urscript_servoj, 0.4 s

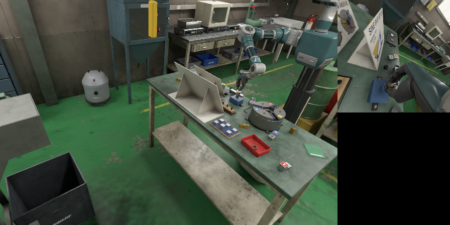R joints 92 29 -117 99 -95 102 -5, 470 -160 947, -1 0 -100, -26 -97 1, 14, tips 15 30 124, 24 58 126, 6 60 125, -10 42 56, -22 42 51. Torso joints 782. Base. Camera 1586 723 1618, -42 -70 -58, -88 47 6
servoj([1.6048, 0.5126, -2.0386, 1.7336, -1.6618, 1.7718, -0.0803])
rq_move(218)
set_thumb([0.015, 0.030, 0.124])
set_index([0.024, 0.058, 0.126])
set_middle([0.006, 0.060, 0.125])
set_ring([-0.010, 0.042, 0.056])
set_little([-0.022, 0.042, 0.051])
set_torso([0.782])
set_base([0.000, 0.000, 0.0000])

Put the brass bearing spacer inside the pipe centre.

servoj([1.6728, 0.5037, -2.1816, 1.8703, -1.8488, 1.6298, -0.2763])
rq_move(255)
set_thumb([0.016, 0.046, 0.119])
set_index([0.022, 0.049, 0.123])
set_middle([0.006, 0.053, 0.122])
set_ring([-0.010, 0.042, 0.057])
set_little([-0.021, 0.041, 0.052])
set_torso([0.785])
set_base([0.000, 0.000, -0.0001])
